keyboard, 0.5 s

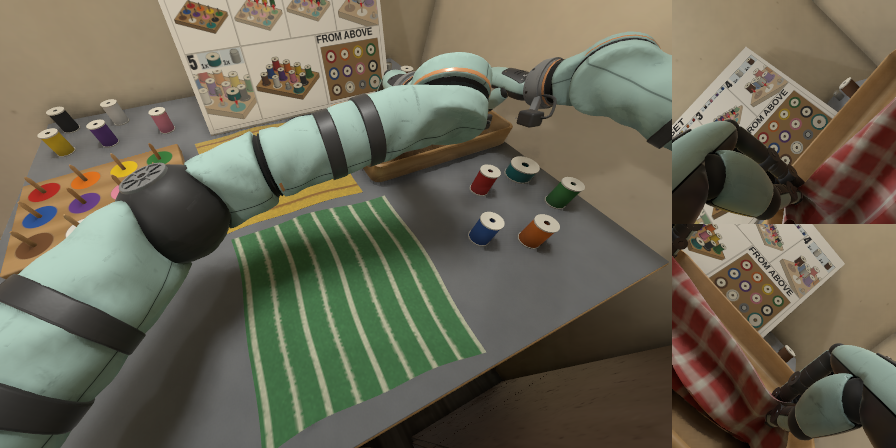R 255 266 468, -17 92 35, -40 -39 83, 0, tips 12 38 104, 19 44 106, 3 42 105. L 87 247 426, -11 88 46, 21 48 -85, 0, tips 11 -37 103, 18 -41 105, 3 -38 104. Base. Head 0 28. Camera 314, 0 80 60, 100 0 0

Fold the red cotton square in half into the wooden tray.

R> a4 f6 w10 k2 l1 L> a8 f19 w17 k4 l1
